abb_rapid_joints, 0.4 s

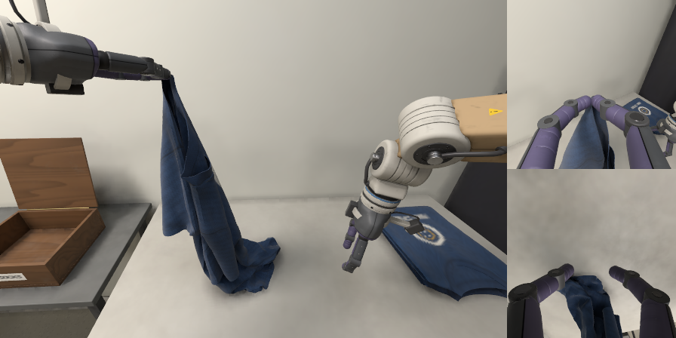R joints 127 30 -125 102 -60 26 7, 422 -228 209, 6 12 -99, -90 43 0, 44, tips 0 -31 146, 0 30 146. L joints 153 48 -113 119 -30 -7 -122, 477 128 571, 78 -59 -19, -57 -81 14, 0, tips 0 8 148, 0 -7 148. Torso joints 504. Base. Head -3 29. Camera 112 -4 601, 87 -4 -48, -5 -100 0
T_ROB_R: MoveAbsJ [126.9,30.0,-124.8,102.4,-59.7,25.5,7.2], vmax, fine, tool0;
T_ROB_R: g_MoveTo 44.2;
T_ROB_R: Set_thumb [0.0,-30.6,146.1];
T_ROB_R: Set_index [0.0,30.2,146.2];
T_ROB_L: MoveAbsJ [153.3,48.0,-113.5,118.9,-30.3,-7.1,-122.1], vmax, fine, tool0;
T_ROB_L: g_MoveTo 0.0;
T_ROB_L: Set_thumb [0.0,7.9,147.6];
T_ROB_L: Set_index [0.0,-7.2,147.9];
Set_torso [504.1];
Set_base [0.0,0.0,0.0];
Set_head [-2.8,28.6];

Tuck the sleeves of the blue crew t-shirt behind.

T_ROB_R: MoveAbsJ [123.9,26.0,-125.5,100.3,-57.6,25.3,0.8], vmax, fine, tool0;
T_ROB_R: g_MoveTo 44.5;
T_ROB_R: Set_thumb [0.0,-30.9,146.1];
T_ROB_R: Set_index [0.0,30.6,146.3];
T_ROB_L: MoveAbsJ [151.4,57.5,-110.6,122.7,-34.8,-2.5,-125.1], vmax, fine, tool0;
T_ROB_L: Set_thumb [0.0,-26.8,124.6];
T_ROB_L: Set_index [0.0,39.1,111.4];
